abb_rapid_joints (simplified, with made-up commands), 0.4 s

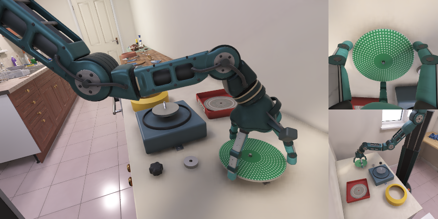R joints 47 32 64 -13 -58 -160, 436 -411 940, 0 0 -100, -44 90 0, 148, tips 0 -85 152, 71 41 152, -71 41 152. Torso joints 813. Base. Camera 82 -537 1263, 57 69 -45, 71 -69 -15
MoveAbsJ [46.9,32.3,63.8,-12.8,-58.1,-160.2], v10, fine, tool0;
g_MoveTo 147.8;
Set_thumb [0.0,-84.6,152.1];
Set_index [71.3,41.2,152.3];
Set_middle [-71.2,41.1,152.3];
Set_torso [813.1];
Set_base [0.0,0.0,0.0];

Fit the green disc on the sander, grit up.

g_MoveTo 127.5;
Set_thumb [0.0,-65.8,156.2];
Set_index [47.3,28.0,156.3];
Set_middle [-47.0,27.8,156.4];
